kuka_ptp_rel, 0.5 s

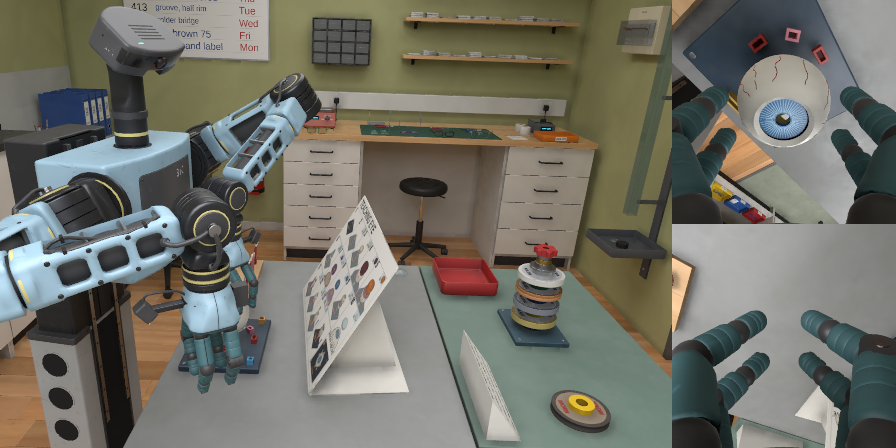R joints 117 91 -103 131 99 -101 -89, 340 -338 199, 0 0 -100, -64 77 0, 24, tips 19 -20 132, 19 20 131, -19 20 131, -19 -20 131. L joints 124 10 -112 135 -75 57 87, 229 6 118, 0 -1 -100, 90 -44 0, 80, tips 19 48 131, 19 -48 131, -19 -47 131, -19 47 131. Torso joints 726. Base. Camera 596 -903 638, -15 93 -34, 98 17 3

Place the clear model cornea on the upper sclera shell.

R: PTP_REL {A1 -0.02, A2 0.00, A3 -0.01, A4 -0.06, A5 -0.02, A6 0.01, A7 -0.06}
R: GRIP(23.6)
L: PTP_REL {A1 6.63, A2 8.94, A3 17.30, A4 -6.35, A5 20.29, A6 17.79, A7 -10.75}
L: GRIP(36.8)
L: SET_thumb({thumb_x 0.0, thumb_y -21.8, thumb_z -21.2})
L: SET_index({index_x 0.0, index_y 20.9, index_z -20.6})
L: SET_middle({middle_x 0.0, middle_y 21.4, middle_z -20.7})
L: SET_ring({ring_x 0.0, ring_y -21.1, ring_z -20.2})
